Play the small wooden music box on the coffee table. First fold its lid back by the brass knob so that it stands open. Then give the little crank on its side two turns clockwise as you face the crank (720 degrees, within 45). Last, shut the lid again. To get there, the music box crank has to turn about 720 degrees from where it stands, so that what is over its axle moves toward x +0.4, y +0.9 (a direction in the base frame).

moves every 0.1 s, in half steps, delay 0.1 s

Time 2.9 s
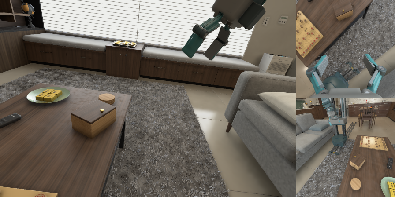C527 R530516338465592518569512571096e558470304

hold
B504500503
B514500510
B527500521
B541499531
B552498540
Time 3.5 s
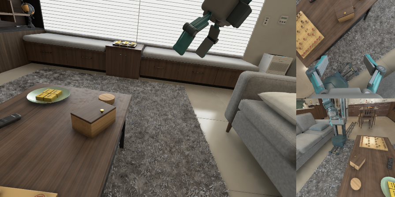C527 R524516342464592517567512574096e554470308

B560497545
B564495549
B565492550
B562490548
B555489543
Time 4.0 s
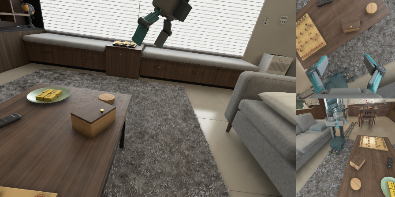C527 R499516359462592511553512584096e535470330

B546490536
B534491528
B521493518
hold
hold
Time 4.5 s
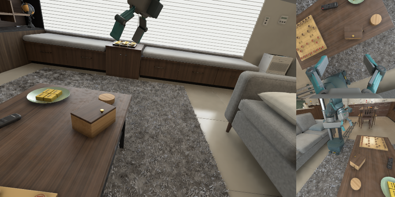C527 R486516368461592506544513589096e522470344

hold
hold
hold
hold
R498522504502500501460
R495546509504500505460
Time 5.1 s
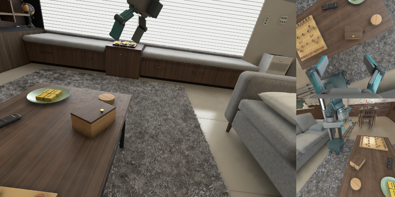C527 R486516367461592507544512589096e522470344

R492578516509502509460
R487602520511502513500
R483626527518504518460
R479644532522504523460
R475652534525504525470
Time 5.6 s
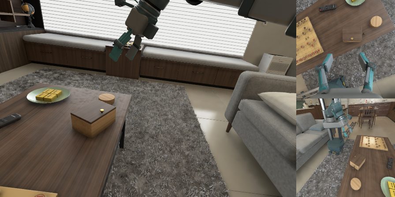C527 R484531370456589512544510589066e523484343

R472654537527504526500
R467650537525504525500
R465642536524504524500
R462626534519504519500
R462606530515504515500
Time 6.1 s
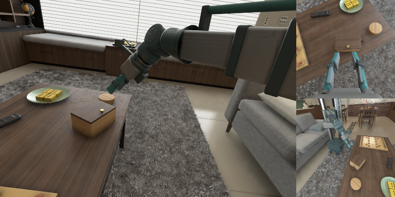C527 R478561377442577527545503589036e525514342

R464584526
R468562522
R477540513
R487520507502500501500
hold
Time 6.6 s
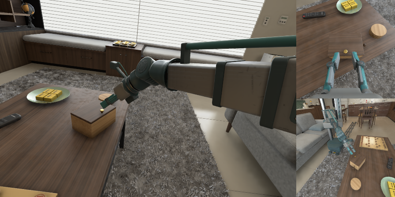C527 R471577382438571533547500588036e521531344

hold
R500500500
hold
R496506503
R490516506
R484526510
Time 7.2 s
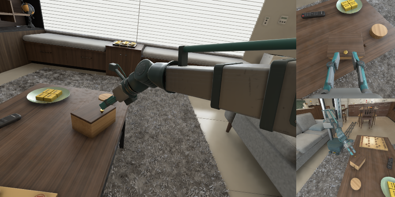C527 R470579383437571533547500588036e520533344

R478534511
R476534512
R477532513
R481528510
R484522510
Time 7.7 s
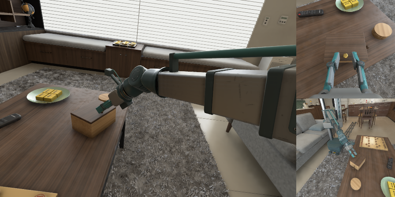C527 R466585385437571533547500589036e516538347

R488514505
R494508503
hold
R500502500500500500478
hold
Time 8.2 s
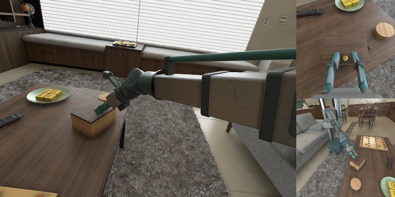C527 R464587386437571533547500588036e514540348

hold
hold
hold
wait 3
R496486503496500491500
R490474506491498482500
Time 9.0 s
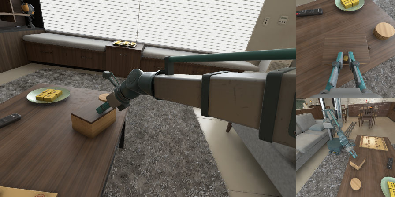C527 R464587386438571533547500589015e514540348

R482458509485498472500
R476450512482500466500
R468448517480500460500
R462446521478502457500
R453448525477500454500
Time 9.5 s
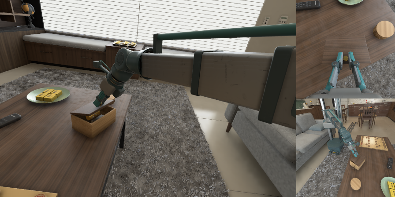C527 R461579388453585524546500589016e505528354

R447450528475500453500
R440456532476500451500
R437464534474502450500
R434474535476500451500
R431482536475500453500
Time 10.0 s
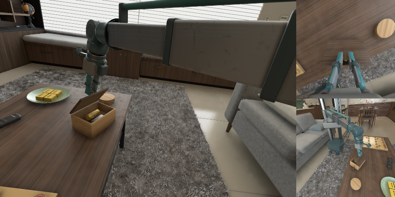C527 R450570393483598508546500589016e480514368

R435492534477500454500
R438498533479500458500
R446504530482500461500
R453508525484500467500
R462510521485500472500
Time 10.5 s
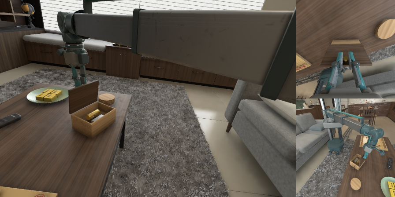C527 R437569400515599493546500589015e447512387

R471510516489500478520
R481506510
R490502506497500494500
hold
hold
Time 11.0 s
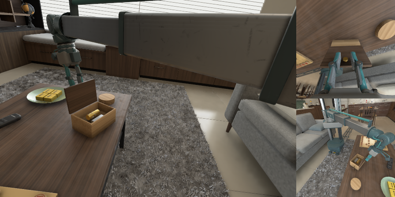C527 R434570402524596488546500589036e438514392

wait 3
R491494504
R483486511
R474478525499500502500
R474474541495502504500
R495478561489504512500
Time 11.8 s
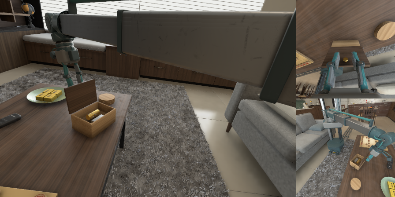C527 R432569403524596487546500589036e436513393

R520488578482508522465
R545500587473512533500
R558512587466516543500
R567522578461518548500
R571530567461518549500
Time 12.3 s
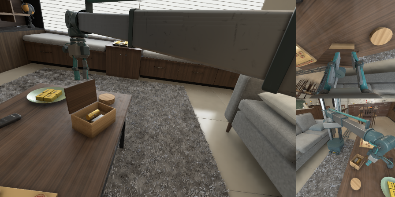C527 R436567419504596472550522584021e453512419

R572540552461518549500
R574548539461518549500
R573560525461516549500
R570566512464516547500
R561572500467514541500
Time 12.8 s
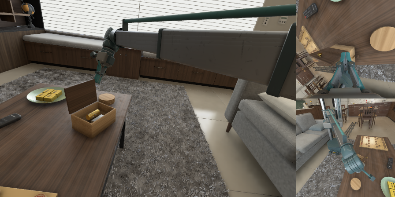C527 R449575428473583451546556569000e477525435

R549570492473512533500
R536564487480510526500
R525554486485506519500
R513536489
R505520494495502506500
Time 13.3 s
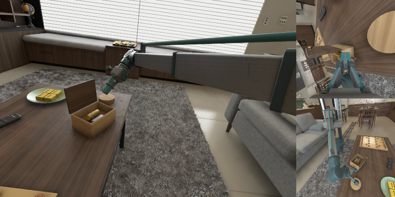C527 R459588427452564440536577553000e497546439

hold
hold
hold
hold
R499510493
R498522487
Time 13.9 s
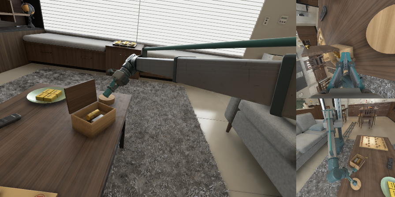C527 R459590426449561439534579551000e499550439

R496536482
R497544480
R499548481
R502548483
R507544486
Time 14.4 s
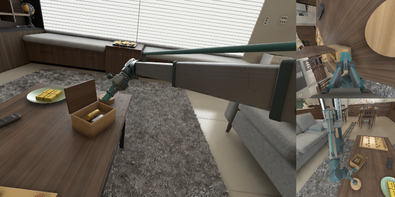C527 R459597423449561439534579551000e499556436

R514540487
R520534488
R527528487
R539522482
R549518476
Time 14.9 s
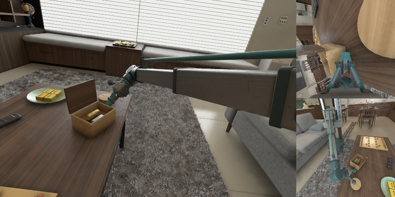C527 R462604420449561439534579551000e501563433

R555506472
R554494470
R546476472
R537464477
R522454484
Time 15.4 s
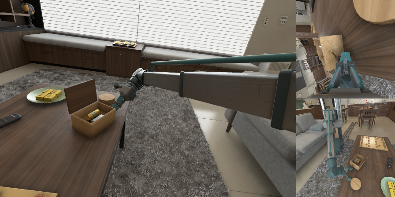C527 R471605415449561440534579551000e510563428

R509448491
R491448500
R476450508
R461460518
R451472524
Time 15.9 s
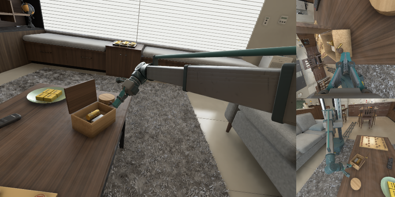C527 R473595413449562440534579551000e512554426

R444486529
R441500530
R447518528
R457532525
R472544519
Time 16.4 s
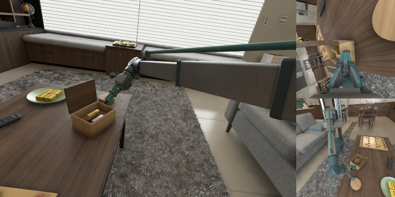C527 R463593419450562439534579551000e502552432

R487552511
R504554500
R521552491
R536544483
R548532478
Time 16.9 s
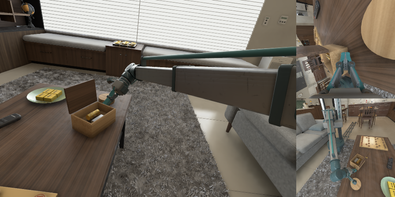C527 R461603420450561439534579551000e501562433

R555518472
R559502470
R552486471
R543470473
R531458480
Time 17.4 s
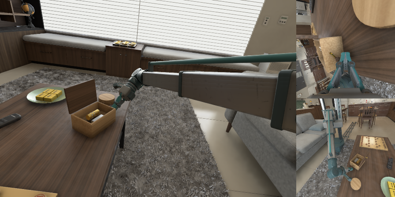C527 R470606416449561440534579551000e509564428

R518450487
R500448496
R484448505
R467454515
R458464521
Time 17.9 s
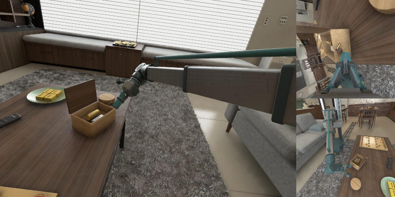C527 R473597413449562440534579551000e512555426

R449480525
R442492528
R444510529
R451524529
R463538523
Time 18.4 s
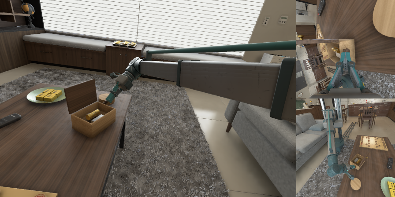C527 R464592418450562439534579551000e503552431

R476548516
R495552506
R510554498
R518544491
R520530492
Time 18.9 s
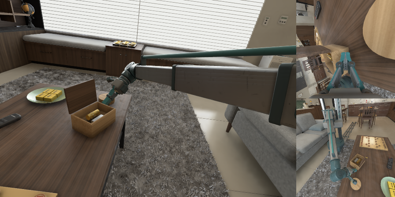C527 R460601421450561439534579551000e499560434

hold
hold
hold
hold
hold
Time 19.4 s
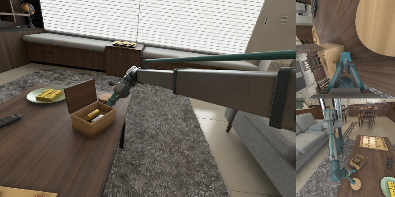C527 R462605420449561439534579551000e501563433

R494492511
R487482525
R478462538501500498500
R471442546505498496500
R462418546512494486500
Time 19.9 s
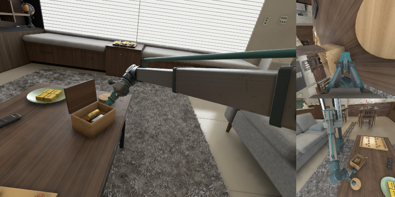C527 R461603423449562439535579551000e500561436

R454398544520492474536
R442386533530488464500
R433382519537484456500
R428386503541482452500
R424394485542482450500
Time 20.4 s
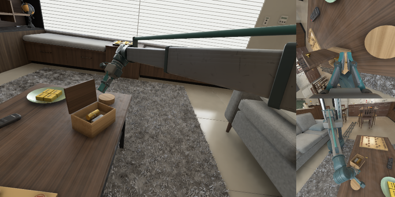C527 R450581431468579448544561566019e478530438

R423404466542482450500
R422418446542482450500
R425436427540482453500
R433454413538484457500
R443472411533486463500
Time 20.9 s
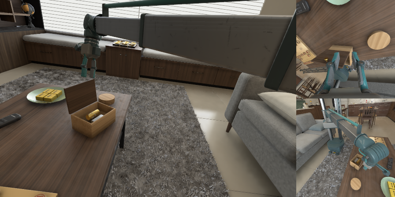C527 R436566424500595469550527583036e452511422

R454486415525490470500
R464494427518492478500
R473498440513494484500
R484500462
R491502479
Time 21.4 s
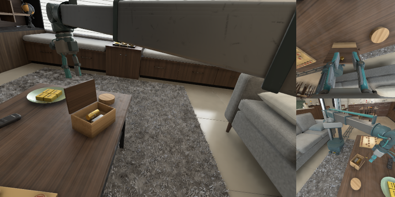C527 R427562408521597487546502589036e433506398

hold
hold
hold
R500500500
R504506497
R513514493
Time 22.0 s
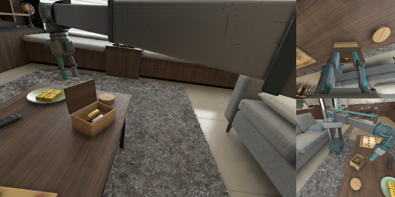C527 R426562406523597488545500589036e431507395

R522524489
R529530484
R530532482
R529530484
R525524486
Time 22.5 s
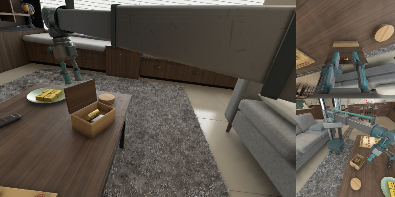C527 R430566403523597488545500589036e435510393

R522518489
R515512492
hold
hold
R502500501500500500477
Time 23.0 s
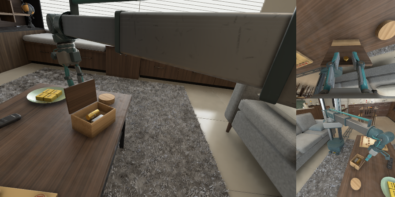C527 R434570401523597488545500589036e439514391

R500500500
hold
hold
hold
hold
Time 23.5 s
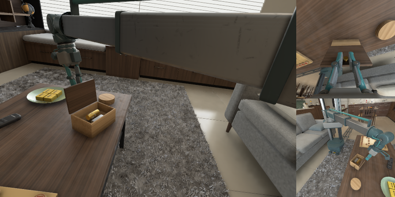C527 R434570401523597488545500589016e439514391

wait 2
R513496493504500509500
R524492488509500518500
R540490480513500527500
R547492475516500533500
R553496472519500537500
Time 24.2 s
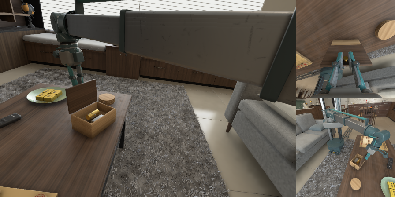C527 R437569400516598492545500589015e446512387

R559502470522500541500
R561510469522500543500
R562516467523500546500
R561524469523500546500
R559532470523500546500
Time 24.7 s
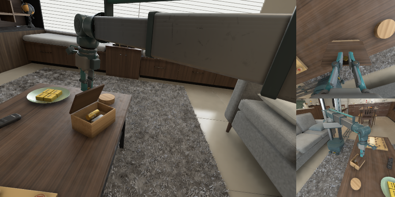C527 R449570393485599507545500589015e478513369

R553540472523500546500
R547544475523502546500
R541546478521502542500
R534546482520500540500
R528544485518500534500
